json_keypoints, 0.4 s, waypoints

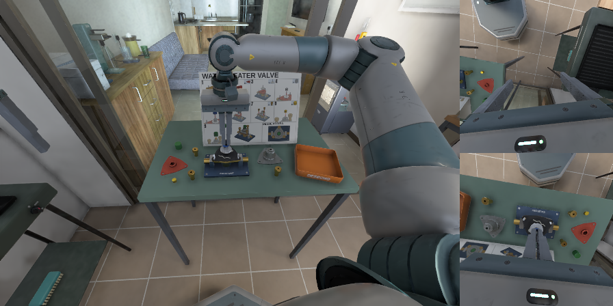R 541 -184 125, 0 0 -100, 33 95 0, 4. L 543 315 236, 0 0 -100, 0 100 0, 128. Camera 133 -31 468, 68 -28 -68, -38 -93 0
{"right": {"points": [540.8, -183.6, 244.8, 536.8, -195.2, 124.8, 544.7, -172.4, 124.8]}, "left": {"points": [542.9, 315.1, 355.5, 542.6, 389.2, 235.6, 542.6, 241.2, 235.5]}}

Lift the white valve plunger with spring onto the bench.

{"right": {"points": [496.6, -232.0, 267.7, 493.1, -241.9, 147.7, 499.8, -222.6, 147.7]}, "left": {"points": [542.6, 315.3, 355.5, 542.5, 389.4, 235.6, 542.5, 241.4, 235.4]}}
